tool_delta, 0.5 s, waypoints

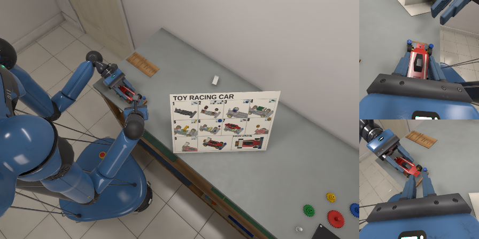R -208 903 509, -11 58 81, 99 0 13, 20. L -272 958 601, 65 56 -51, -62 0 -78, 46. Base. Camera 1002, -2 90 43, 100 2 0

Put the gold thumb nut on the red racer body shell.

R500499500501500500500 L505500496500500500510 B500500500
